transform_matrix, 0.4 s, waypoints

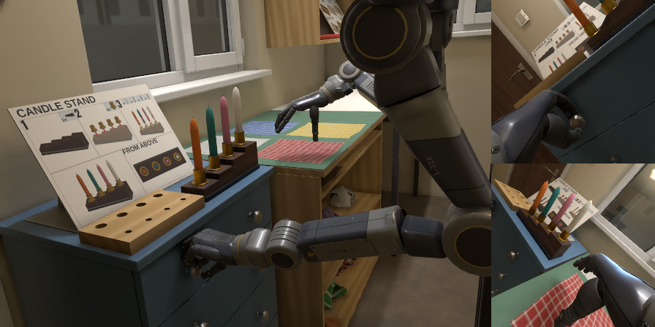R 436 -330 842, 27 14 -95, 84 45 31, 96, tips 15 -12 123, 21 106 124, 4 106 125, -13 107 122, -28 104 102. L 455 192 671, 58 0 -81, -81 -1 -58, 25, tips 15 -30 124, 24 -71 126, 6 -70 125, -10 -40 66, -21 -39 60. Base. Camera -28 791 1121, 48 -83 -29, -87 -48 -8
right matrix: -0.473 0.839 0.270 0.436 0.881 0.450 0.145 -0.330 0.000 0.307 -0.952 0.842; gripper: 0.096; thumb: 0.015 -0.012 0.123; index: 0.021 0.106 0.124; middle: 0.004 0.106 0.125; ring: -0.013 0.107 0.122; little: -0.028 0.104 0.102
left matrix: 0.005 -0.811 0.585 0.455 -1.000 -0.005 0.002 0.192 0.002 -0.585 -0.811 0.671; gripper: 0.025; thumb: 0.015 -0.030 0.124; index: 0.024 -0.071 0.126; middle: 0.006 -0.070 0.125; ring: -0.010 -0.040 0.066; little: -0.021 -0.039 0.060
base: 0.000 0.000 0.000

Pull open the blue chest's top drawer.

right matrix: -0.473 0.839 0.269 0.437 0.881 0.450 0.144 -0.330 -0.001 0.305 -0.952 0.841
left matrix: 0.003 -0.824 0.567 0.455 -1.000 0.001 0.006 0.192 -0.006 -0.567 -0.824 0.668; gripper: 0.020; thumb: 0.015 -0.036 0.124; middle: 0.006 -0.071 0.125
